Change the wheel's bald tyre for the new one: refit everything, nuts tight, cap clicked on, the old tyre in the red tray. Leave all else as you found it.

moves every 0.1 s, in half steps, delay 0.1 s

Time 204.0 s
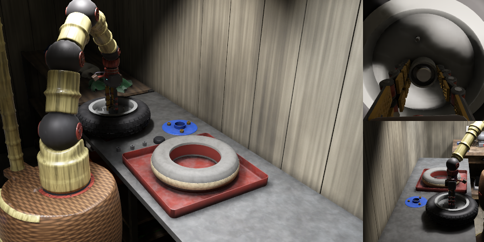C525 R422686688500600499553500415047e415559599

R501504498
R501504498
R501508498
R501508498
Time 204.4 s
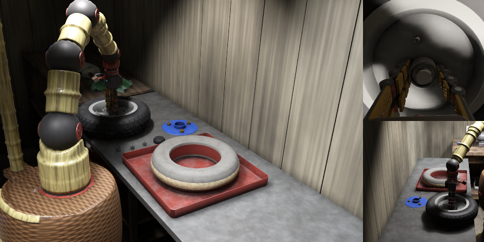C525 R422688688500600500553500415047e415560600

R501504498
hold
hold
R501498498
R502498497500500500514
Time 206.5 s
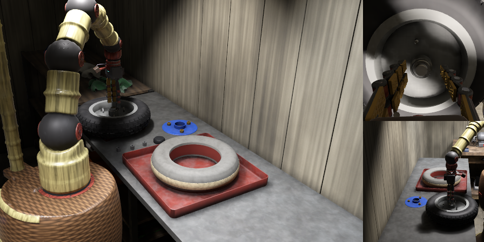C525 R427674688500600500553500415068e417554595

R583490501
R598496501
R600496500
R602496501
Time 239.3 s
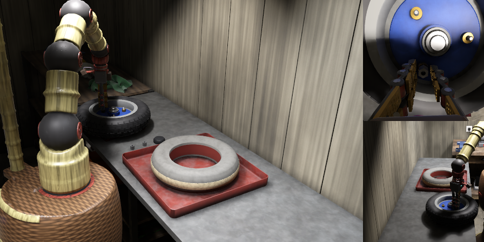C525 R408683693500600500532500405025e409560601

R502496497501384498500
R501496498501384498500
R499496497500384500500
R500496496500384500500
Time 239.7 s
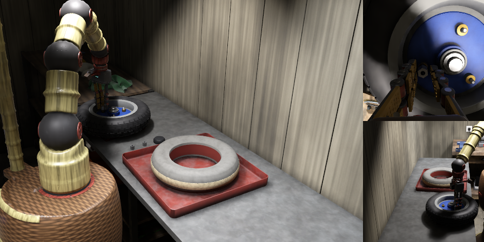C525 R408683693500600500593500463025e409560601

R500496496500384500500
R499496497500382500500
R499496497500382500500
R501496498502384501500
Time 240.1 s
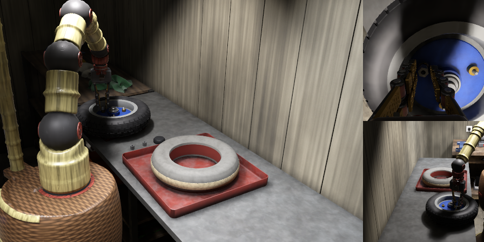C525 R408683693500600500588500548025e409560601

R502496497502384501500
R500496496501384498500
R500496496501384498500
R499496497500384500500
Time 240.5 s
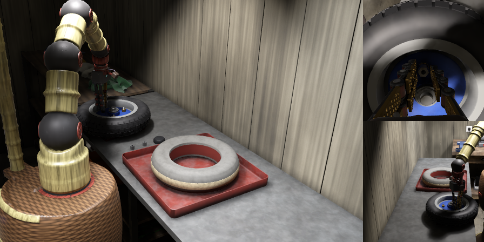C525 R408683693500600500520500598025e409560601

R501496498500382500500
R501496498502382501500
R500496496502384501500
R502498497500392500475
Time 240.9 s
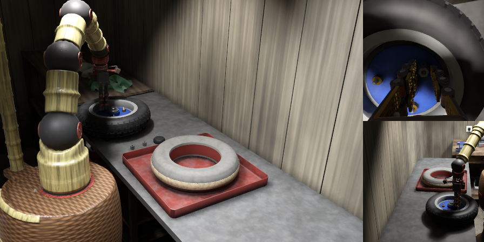C525 R408683693500600500438500578025e409560601

R499498497501432498500
R499496497500474500500
R500496496500496500500
hold
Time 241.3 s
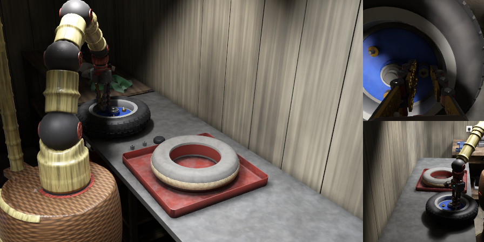C525 R408683693500600500411500546025e409560601

hold
hold
hold
hold
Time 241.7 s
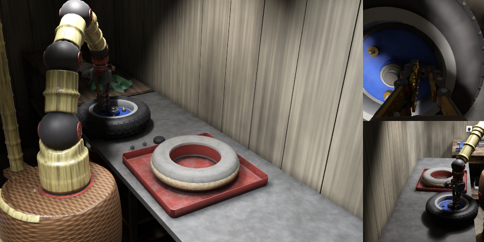C525 R408684693500600500411500547017e409560601

hold
hold
hold
R500496496500548500500
R500496496500596500500
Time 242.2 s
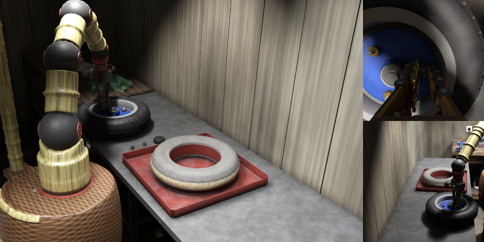C525 R408684693500600500413500550016e409560601

R502496497500616500500
R502496497500616500500
R502496497500616500500
R502496497500618500500
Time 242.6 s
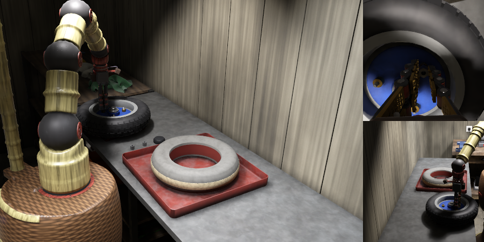C525 R408684693500600500481500598016e409560601

R502496497500618500500
R502496497500616500500
R502496497500616500500
R502496497500618500500
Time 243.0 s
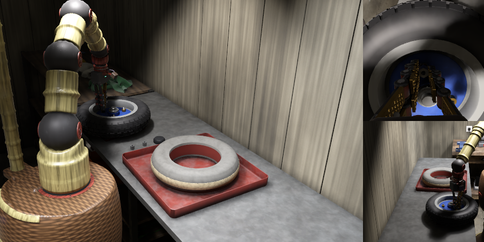C525 R408684693500600500563500578016e409560601

R502496497500618500500
R502496497500616500500
R502496497500616500500
R502496497500616500500
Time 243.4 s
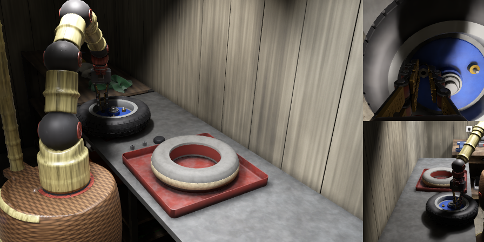C525 R408684693500600500600500502016e409560601

R502496497500616500500
R502496497500618500500
R502496497500618500500
R502496497500616500500
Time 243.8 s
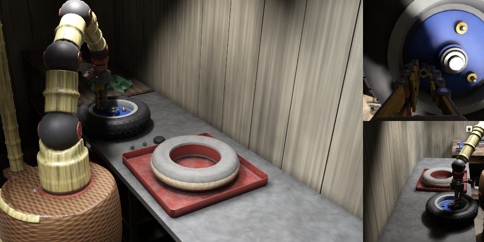C525 R408684693500600500565500424016e409560601

R502496497500616500500
R502496497500616500500
R502496497502616501500
R502496497502618501500
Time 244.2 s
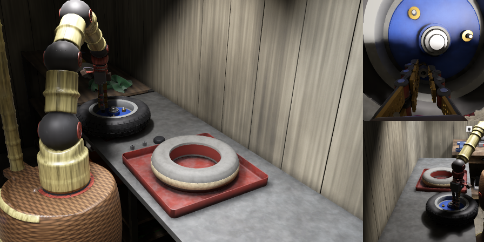C525 R408684693500600500485500401016e409560601

R502496497500618500500
R502496497500608500510
R502496497500568500509
R502496497500526500500
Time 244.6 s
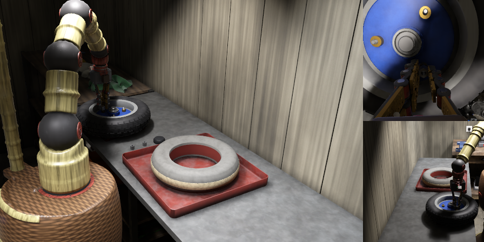C525 R408684693500600500418500443016e409560601

hold
hold
hold
R498496496500490500500
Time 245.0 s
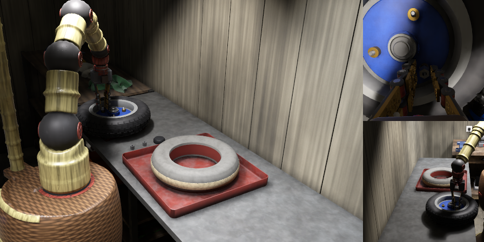C525 R409684693500600500415500447025e409560601

R499496497500450500500
R499494497500408500500
R502494497500388500500
R500494496500384500500
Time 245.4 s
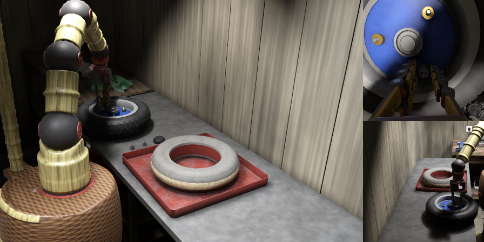C525 R408684693500600500448500415025e409560601

R500496496500384500500
R499496497502384501500
R501496498502384501500
R502496497500384500500
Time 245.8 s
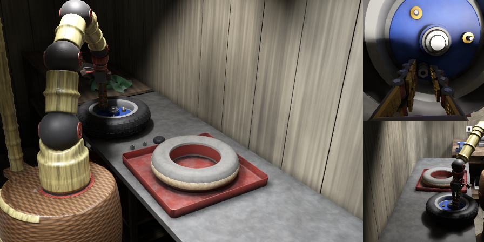C525 R408684693500600500531500405025e409560601

R500496496500382500500
R499496497500382500500
R499496497501384498500
R499496497501384498500
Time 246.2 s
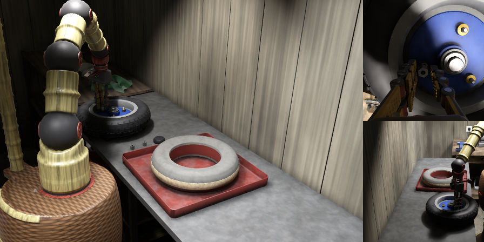C525 R408683693500600500593500463025e409560601

R500496496500384500500
R502496497500384500500
R502496497502384501500
R499496497500382500500
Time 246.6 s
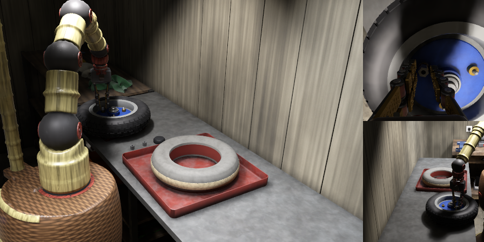C525 R408684693500600500588500547025e409560601

R499496497500382500500
R499496497500384500500
R502496497500384500500
R502496497502384501500
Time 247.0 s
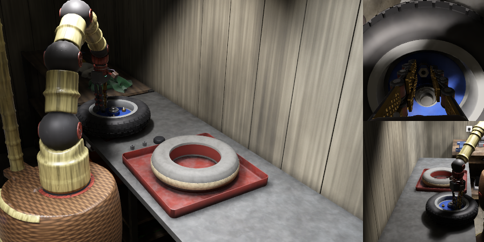C525 R408683693500600500520500598025e409560601

R499496497502384501500
R499496497501382498500
R499496497501382498500
R502496497500392500475
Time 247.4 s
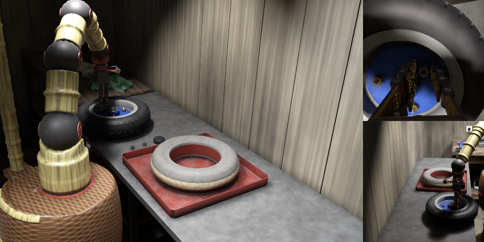C525 R408683693500600500437500578025e409560601

R502496497500432500500
hold
R499496497502496501500
hold
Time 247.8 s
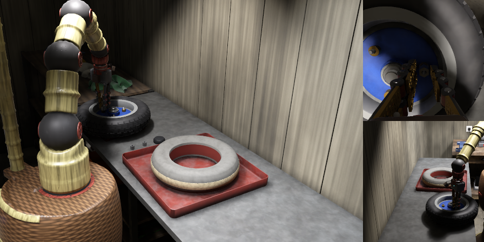C525 R408683693500600500412500547021e409560601

R500496496
hold
hold
hold
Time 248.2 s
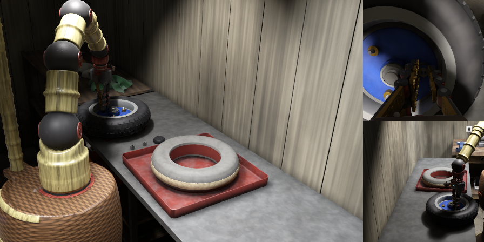C525 R408684693500600500411500546016e409560601

hold
R500496496500548500500
R500496496500598500500
R500496496499616502500
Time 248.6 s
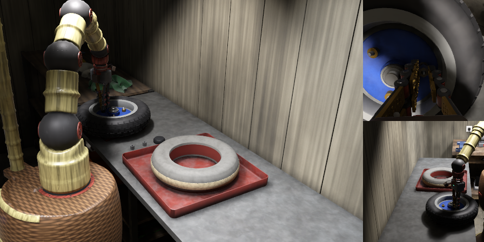C525 R408684693500600500425500566016e409560601

R500496496499616502500
R500496496499616502500
R500496496500616500500
R500496496499618502500
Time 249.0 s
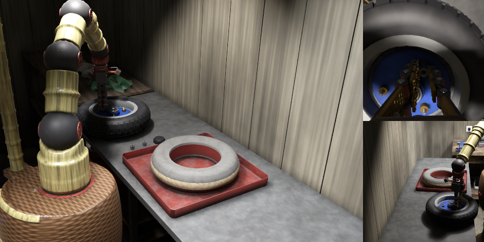C525 R408684693500600500502500600016e409560601

R500496496499618502500
R499496497499616502500
R499496497500616500500
R501496498500616500500
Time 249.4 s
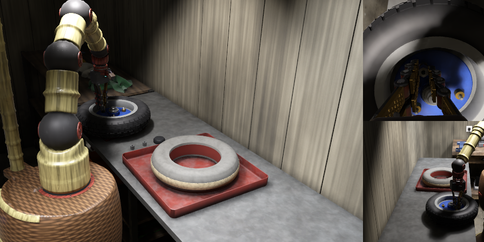C525 R408684693500600500578500562016e409560601

R501496498499618502500
R501496498499618502500
R502496497500616500500
R502496497500616500500
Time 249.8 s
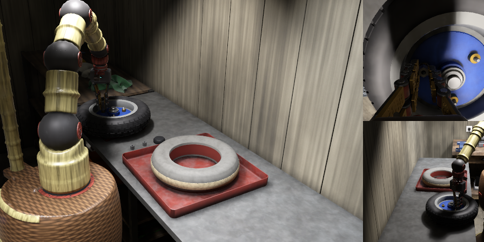C525 R408684693500600500598500480016e409560601

R502496497500616500500
R502496497500616500500
R502496497500618500500
R502496497500618500500
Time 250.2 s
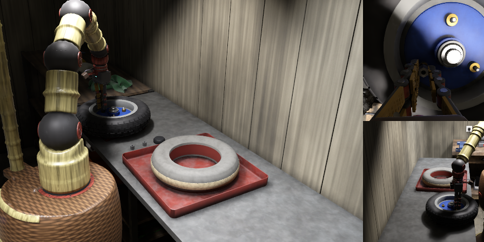C525 R408684693500600500548500412016e409560601

R502496497500616500500
R502496497500616500500
R502496497500616500500
R502496497500616500500
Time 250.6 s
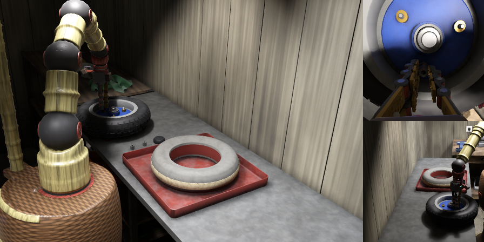C525 R408684693500600500463500407016e409560601

R502496497500610500510
R503496495500570500509
hold
hold
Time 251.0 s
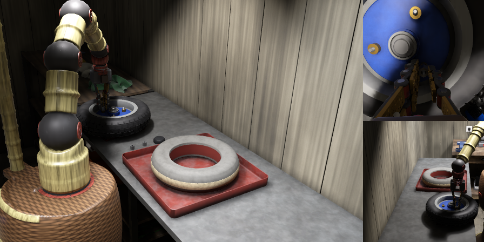C525 R408684693500600500415500447016e409560601

hold
hold
R499498497500500500500
hold
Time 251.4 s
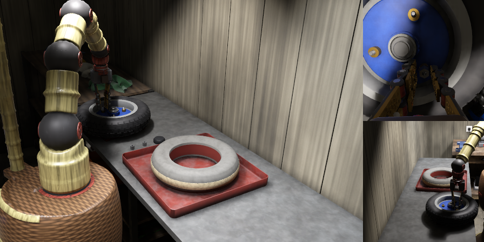C525 R409684693500600500415500447025e409560601

R499496497500492500500
R499494497500452500500
R499494497502408501500
R500496496502386501500
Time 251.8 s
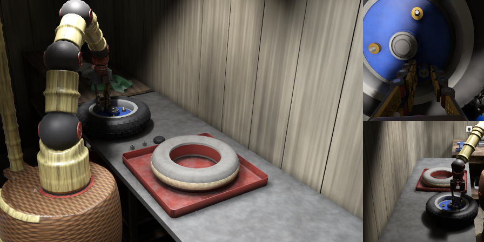C525 R408684693500600500431500428025e409560601

R500496496500384500500
R499496497500384500500
R501496498500384500500
R502496497501382498500
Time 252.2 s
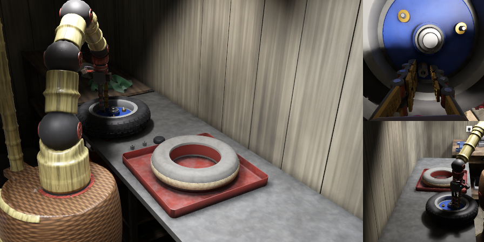C525 R408684693500600500510500401025e409560601

R500496496501382498500
R500496496500384500500
R499496497500384500500
R501496498500384500500
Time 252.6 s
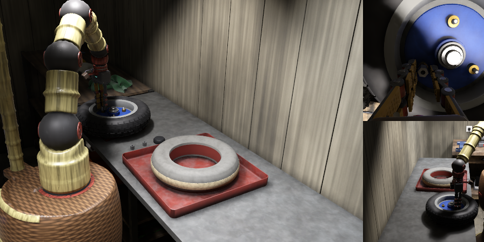C525 R408684693500600500583500444025e409560601

R499496497500384500500
R500496496500384500500
R500496496500382500500
R502496497500382500500
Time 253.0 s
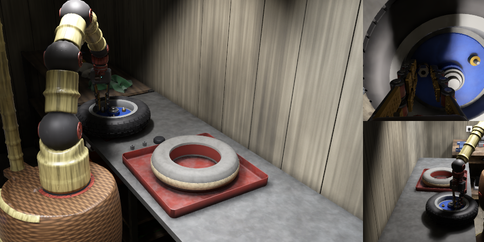C525 R408684693500600500596500527025e409560601

R501496498502384501500
R499496497502384501500
R500496496500384500500
R499496497501384498500
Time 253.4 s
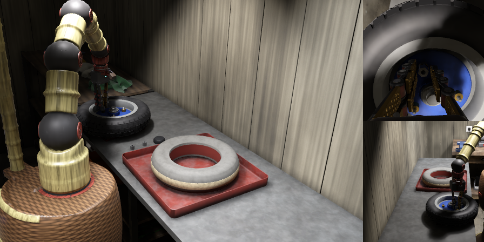C525 R408684693499600500541500591025e409560601

R501496498501384498500
R502496497500382500500
R503496499500382500500
R502496501502384501500
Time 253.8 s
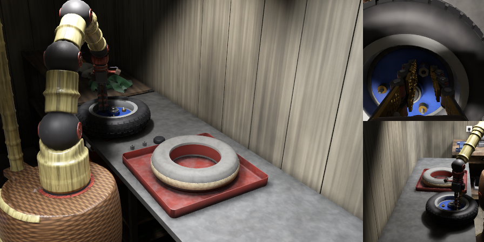C525 R408684693500600500456500590025e409560601

R503496502502392501475
R503496499500432500500
R499496497500474500500
hold
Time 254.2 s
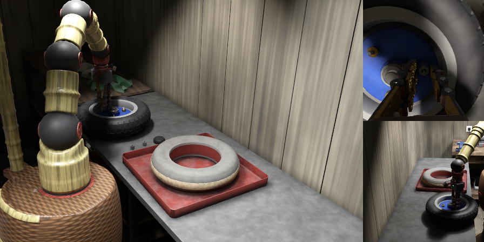C525 R409684694500600500412500547025e409561602

hold
hold
R502496497
hold
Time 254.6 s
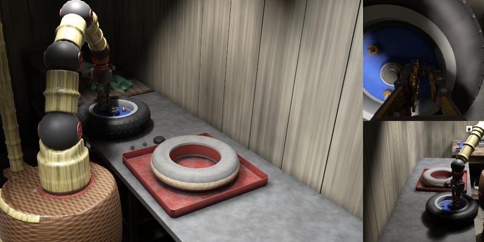C525 R409684693500600500411500546017e409560602

hold
hold
hold
hold
R502496497500544500500
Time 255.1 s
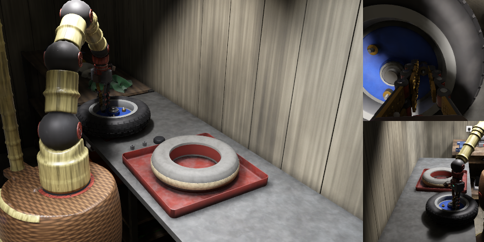C525 R409684693500600500411500546016e409560602

R503496495500590500500
R503496495500606500500
R503496495500606500500
R502496492500606500500
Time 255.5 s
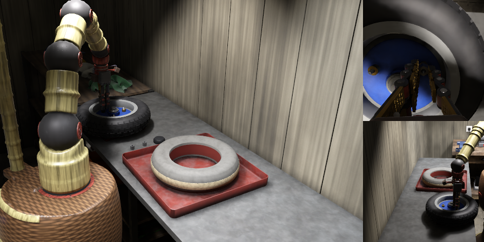C525 R409684693500600500455500589016e409560601

R501496494500606500500
R501496494500606500500
R501496494500606500500
R500496493500606500500
